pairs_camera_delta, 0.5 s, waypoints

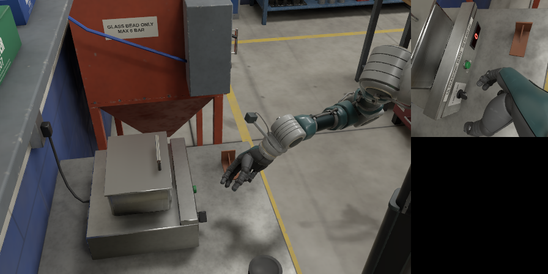R 71 133 1134, -57 82 -10, -23 -4 97, 73, tips 15 3 124, 24 91 125, 7 91 125, -10 40 66, -21 39 59. Camera 959, -1 -78 -62

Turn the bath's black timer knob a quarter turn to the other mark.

position x=+0 y=+1 z=-1 rotation rx=-0.1 ry=+0.0 rz=+0.0 grip=-1 thumb thumb_x=+0 thumb_y=+0 thumb_z=+0 index index_x=+0 index_y=+0 index_z=+0 middle middle_x=+0 middle_y=+0 middle_z=+0 little little_x=+0 little_y=+0 little_z=+0
